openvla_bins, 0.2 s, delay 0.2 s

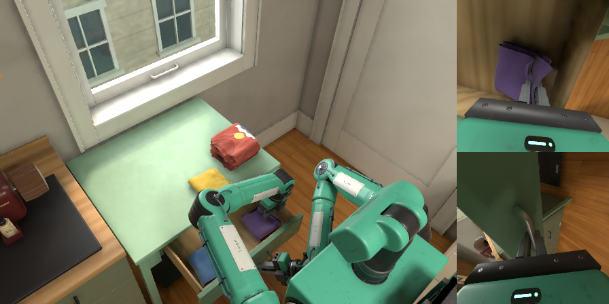R 119 417 1299, -80 13 58, 37 88 31, 10. L 158 253 1440, -17 72 68, 75 -35 56, 11. Base. Camera 1912, 1 -67 -74

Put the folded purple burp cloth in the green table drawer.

128 128 128 128 128 128 0 129 129 130 132 131 124 14 128 128 128
